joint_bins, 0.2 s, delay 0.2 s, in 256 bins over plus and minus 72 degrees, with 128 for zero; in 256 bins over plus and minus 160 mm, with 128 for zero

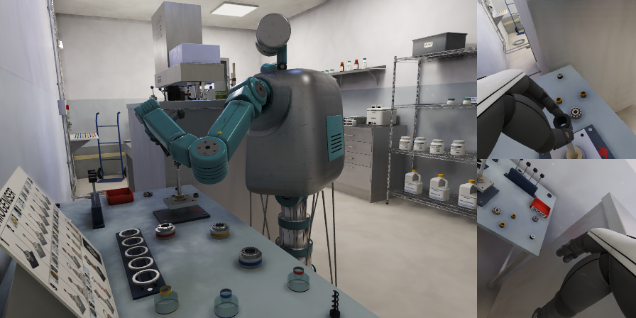R joints 67 69 -24 137 100 -89 21, 332 -228 348, 0 0 -100, 70 71 0, 96, tips 15 -12 123, 21 106 124, 4 106 125. L joints -18 54 38 128 99 -84 -1, 300 320 204, -23 -39 -89, -86 50 0, 9, tips 15 -30 124, 16 -63 125, 7 -45 63. Torso joints 364. Base. Camera -483 1093 393, 55 -82 -18, -83 -55 -3

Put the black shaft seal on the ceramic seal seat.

128 128 128 128 128 128 128 255 128 128 128 128 128 128 128 128 128 126 124 123 125 123 131 122 0 128 128 128 128 128 128 128 128 128 128 128 128 128
